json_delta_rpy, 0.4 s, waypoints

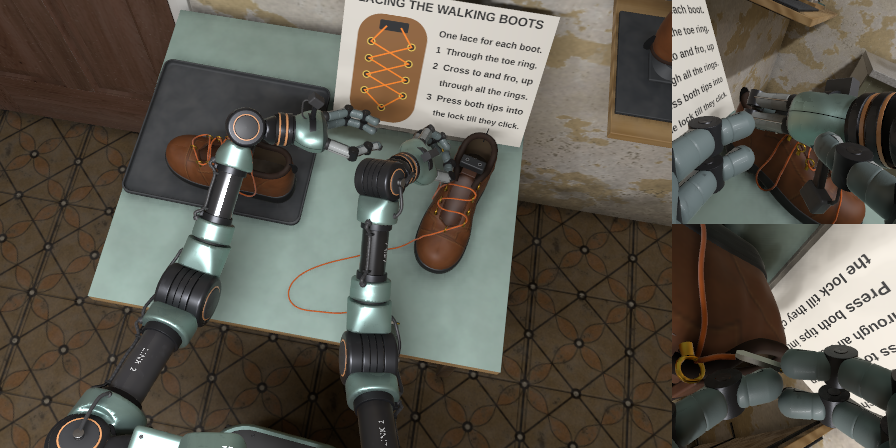R 787 -194 903, 68 -45 -58, 69 67 28, 0, tips 0 -9 130, 12 7 130, -12 4 129. L 735 -49 987, 28 -94 -20, -89 -33 30, 36, tips 0 27 146, 12 -26 147, -12 -26 147. Base. Camera 108 -132 2144, 35 8 -93, 25 -97 1

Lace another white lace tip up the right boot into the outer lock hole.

{"right": {"position": {"x": 0.0, "y": 0.3, "z": 0.3}, "rotation": {"roll": 0.1, "pitch": 0.0, "yaw": -0.1}, "thumb": {"thumb_x": 0.0, "thumb_y": 4.4, "thumb_z": -3.0}, "index": {"index_x": 0.0, "index_y": -2.9, "index_z": -1.2}, "middle": {"middle_x": 0.0, "middle_y": -0.3, "middle_z": -0.2}}, "left": {"position": {"x": 0.0, "y": 0.4, "z": 0.0}, "rotation": {"roll": 0.0, "pitch": -0.1, "yaw": 0.0}, "thumb": {"thumb_x": 0.0, "thumb_y": 0.1, "thumb_z": 0.0}, "index": {"index_x": 0.0, "index_y": -0.1, "index_z": -0.1}, "middle": {"middle_x": 0.0, "middle_y": 0.0, "middle_z": 0.7}}, "base": {"forward": 0.1, "left": -0.2, "turn_left": 0.0}}
